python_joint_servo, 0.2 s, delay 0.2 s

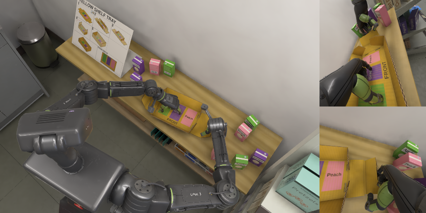R joints 52 52 -65 87 57 -68 69, 520 -295 841, -21 34 -92, 81 -46 -35, 31, tips 16 16 107, 16 80 108, 6 44 74, -10 40 66, -21 39 59. L joints 64 7 -85 57 83 -43 -27, 542 -74 816, 1 0 -100, -34 94 0, 55, tips 14 1 124, 13 -93 125, 6 -43 73, -10 -41 65, -21 -39 58. Torso joints 458. Base. Camera -56 -364 2116, 41 24 -88, 49 -87 -1
right.servo_j([0.915, 0.910, -1.128, 1.522, 0.998, -1.186, 1.206])
right.gripper.move(0.031)
right.move_thumb(0.016, 0.016, 0.107)
right.move_index(0.016, 0.080, 0.108)
right.move_middle(0.006, 0.044, 0.074)
right.move_ring(-0.010, 0.040, 0.066)
right.move_little(-0.021, 0.039, 0.059)
left.servo_j([1.122, 0.127, -1.482, 1.001, 1.451, -0.753, -0.477])
left.gripper.move(0.055)
left.move_thumb(0.014, 0.001, 0.124)
left.move_index(0.013, -0.093, 0.125)
left.move_middle(0.006, -0.043, 0.073)
left.move_ring(-0.010, -0.041, 0.065)
left.move_little(-0.021, -0.039, 0.058)
torso.move(0.458)
base.move(0.000, 0.000, 0.000)

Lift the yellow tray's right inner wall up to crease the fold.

right.servo_j([0.808, 0.953, -1.104, 1.517, 1.115, -0.938, 0.954])
right.gripper.move(0.029)
right.move_index(0.017, 0.076, 0.107)
right.move_middle(0.006, 0.043, 0.074)
left.servo_j([1.106, 0.104, -1.498, 0.953, 1.452, -0.766, -0.495])
left.gripper.move(0.053)
left.move_thumb(0.015, -0.001, 0.125)
left.move_index(0.015, -0.093, 0.126)
left.move_middle(0.006, -0.044, 0.073)
left.move_ring(-0.010, -0.041, 0.064)
